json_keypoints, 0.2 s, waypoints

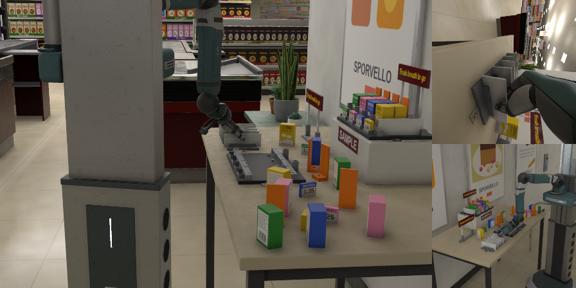R 537 -252 886, 23 -68 -69, 95 30 3, 0, tips 15 39 124, 21 54 125, 4 54 125. Base. Camera -1435 -501 1348, 96 17 -24, 17 -98 1
{"arm": {"points": [508.5, -170.1, 969.2, 527.1, -254.7, 885.6, 546.2, -248.8, 886.2], "thumb": [15.4, 39.2, 124.5], "index": [21.2, 54.4, 125.4], "middle": [3.8, 53.9, 125.5]}, "base": [0.0, 0.0, 0.000]}

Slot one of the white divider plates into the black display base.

{"arm": {"points": [508.7, -170.6, 981.8, 527.6, -255.1, 898.1, 546.7, -249.1, 898.8], "thumb": [16.2, 46.4, 122.2], "index": [21.0, 48.9, 123.7], "middle": [4.0, 49.8, 124.0]}, "base": [-0.1, 0.0, 0.000]}
